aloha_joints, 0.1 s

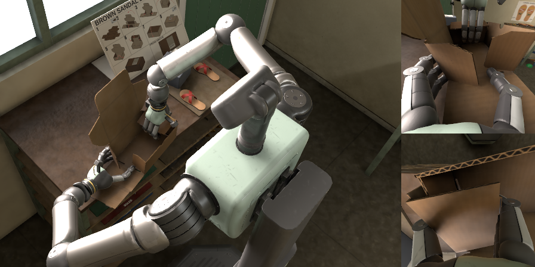R joints 95 25 -122 97 -61 0 67, 511 -143 888, 0 -1 -100, -7 100 -1, 42, tips 0 -39 145, 23 24 146, 0 21 145, -23 23 146. L joints 41 45 -77 80 -21 43 123, 503 57 881, 7 -98 -20, -100 -7 0, 85, tips 0 47 148, 23 -62 149, 0 -56 148, -23 -48 147. Torso joints 813. Base. Camera -224 608 2348, 34 -47 -81, -74 -67 8
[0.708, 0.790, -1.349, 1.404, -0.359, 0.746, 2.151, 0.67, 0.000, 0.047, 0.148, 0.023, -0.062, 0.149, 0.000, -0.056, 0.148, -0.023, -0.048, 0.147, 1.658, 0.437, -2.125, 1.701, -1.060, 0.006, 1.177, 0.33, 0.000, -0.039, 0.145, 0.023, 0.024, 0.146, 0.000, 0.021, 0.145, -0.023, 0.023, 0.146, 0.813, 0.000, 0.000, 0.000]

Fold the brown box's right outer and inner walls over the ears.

[0.706, 0.789, -1.350, 1.405, -0.357, 0.745, 2.147, 0.59, 0.000, 0.041, 0.146, 0.023, -0.053, 0.149, 0.000, -0.050, 0.148, -0.023, -0.041, 0.147, 1.657, 0.441, -2.120, 1.696, -1.058, 0.011, 1.188, 0.21, 0.000, -0.028, 0.143, 0.023, 0.024, 0.146, 0.000, 0.019, 0.145, -0.023, 0.016, 0.145, 0.813, 0.000, 0.000, 0.000]
